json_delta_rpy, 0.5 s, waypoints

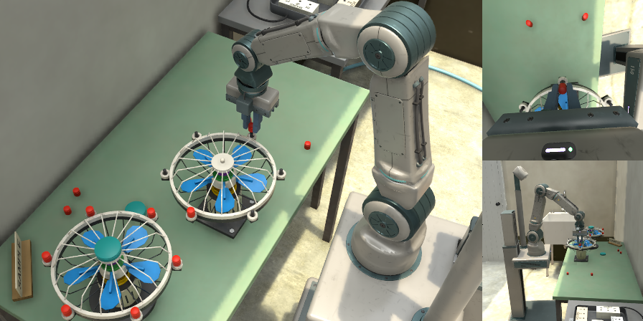R 426 -132 190, 0 0 -100, -99 15 -1, 16. Base. Camera 97 746 1199, 24 -59 -77, -93 -37 0

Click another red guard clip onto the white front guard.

{"arm": {"position": {"x": 0.0, "y": 0.1, "z": -8.8}, "grip": 0.00}, "base": {"forward": -0.1, "left": 0.0, "turn_left": 0.0}}
